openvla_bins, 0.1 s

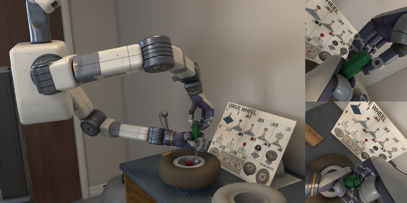R 172 96 1493, -22 97 4, 81 16 57, 24, tips 15 28 123, 22 69 126, 3 66 125, -12 62 122, -27 64 109. L 203 160 1454, 47 21 -86, -88 10 -46, 10, tips 15 -7 124, 19 -31 83, 6 -33 82, -9 -30 79, -18 -32 71. Base. Camera 1562, -6 -97 -24

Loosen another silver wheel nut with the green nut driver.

127 128 128 127 89 119 24 127 125 130 128 130 129 128 129 129 128 128 128 128 128 128 128 128 128 128 128 128 27 128 128 128 128 128 128 128 128 128 128 128 128 128 128 128 128 128 128
